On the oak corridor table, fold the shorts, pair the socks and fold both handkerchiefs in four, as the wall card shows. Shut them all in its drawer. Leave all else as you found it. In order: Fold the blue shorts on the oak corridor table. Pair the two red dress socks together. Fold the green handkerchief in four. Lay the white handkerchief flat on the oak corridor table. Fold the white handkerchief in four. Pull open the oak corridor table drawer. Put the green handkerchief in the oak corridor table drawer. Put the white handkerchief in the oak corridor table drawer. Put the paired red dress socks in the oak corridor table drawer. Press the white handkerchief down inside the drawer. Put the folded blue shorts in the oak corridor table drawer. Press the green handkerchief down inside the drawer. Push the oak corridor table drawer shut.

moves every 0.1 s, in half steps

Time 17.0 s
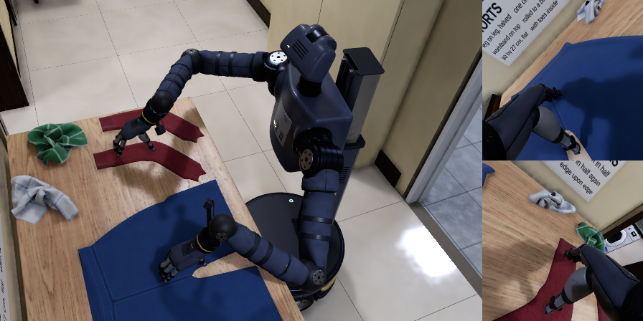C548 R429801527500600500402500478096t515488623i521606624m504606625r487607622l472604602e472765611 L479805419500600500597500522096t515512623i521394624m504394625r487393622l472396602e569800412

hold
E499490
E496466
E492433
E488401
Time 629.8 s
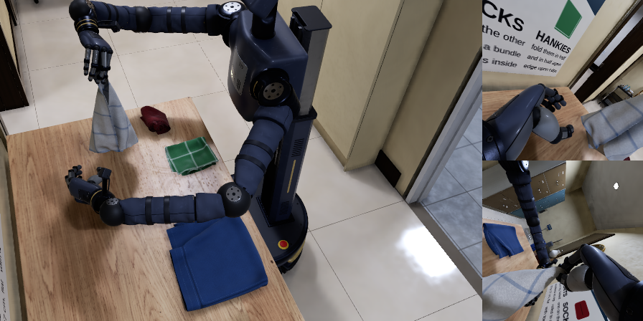C548 R414713514496572430567450445000t517545623i523552626m508549626r487547622l473548609e426729619 L406765473496535594600500504042t515481624i521425625m504425625r488424622l472422609e511747437

R494504510477490487500
R494504510477490489500
R496504509477492489500
R497504507478492489500
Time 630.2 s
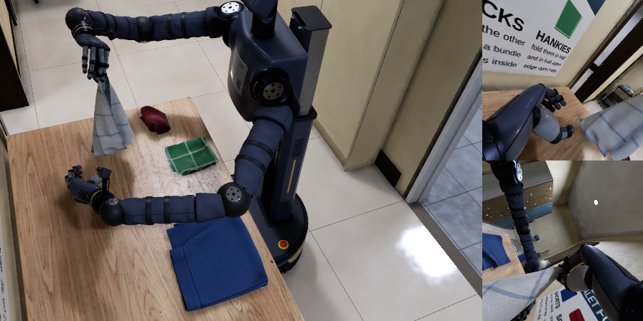C548 R413714516507559419565436459000t517545623i523552626m508548626r487547622l473548609e427739619 L406765473496535594600500504042t515481624i521425625m504425625r488424622l472422609e511747437

R498502506480494490500
R499502504486496492500
R499502504490496494500
R499500502
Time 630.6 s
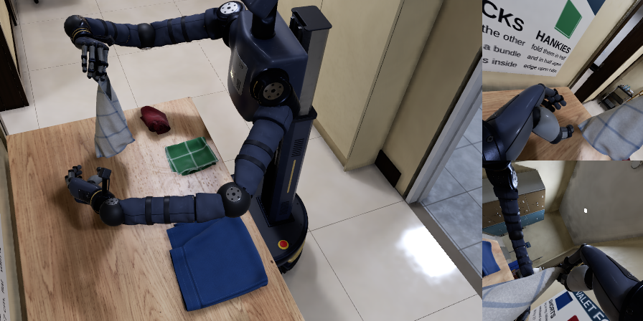C548 R413714517513550414563429468000t517545623i523552626m508548626r487547622l473548609e429746618 L406765473496535594600500504042t515481624i521425625m504425625r488424622l472422609e511747437

hold
hold
hold
hold
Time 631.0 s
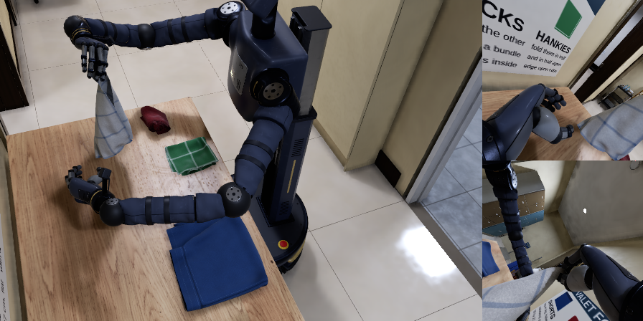C548 R413714517513550414563429468000t517545623i523552626m508548626r487547622l473548609e429746618 L406765473496535594600500504042t515481624i521425625m504425625r488424622l472422609e511747437

hold
hold
hold
hold
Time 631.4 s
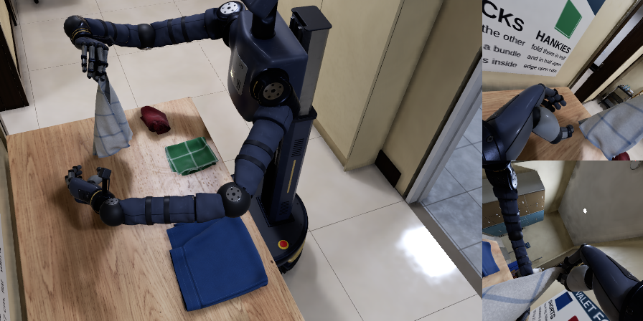C548 R413714517513550414563429468000t517545623i523552626m508548626r487547622l473548609e429746618 L406765473496535594600500504042t515481624i521425625m504425625r488424622l472422609e511747437

hold
hold
hold
hold
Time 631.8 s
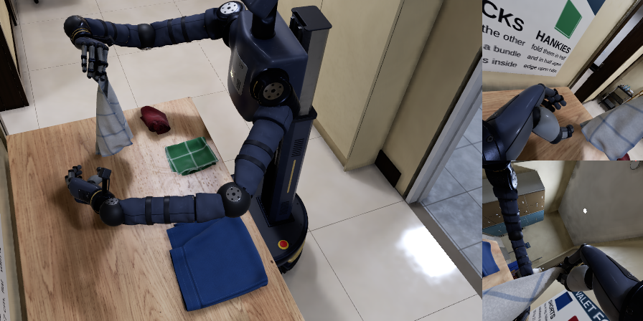C548 R413714517513550414563429468000t517545623i523552626m508548626r487547622l473548609e429746618 L406765473496535594600500504042t515481624i521425625m504425625r488424622l472422609e511747437

hold
hold
hold
hold
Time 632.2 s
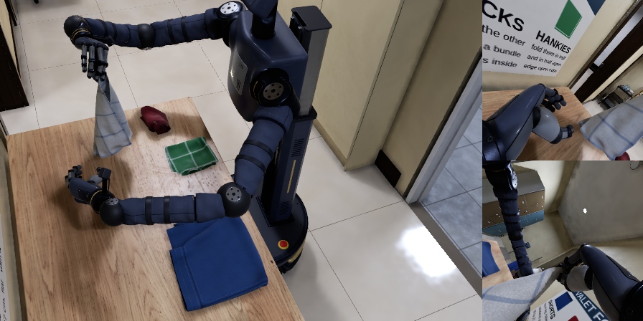C548 R413714517513550414563429468000t517545623i523552626m508548626r487547622l473548609e429746618 L406765473496535594600500504042t515481624i521425625m504425625r488424622l472422609e511747437

hold
hold
hold
hold
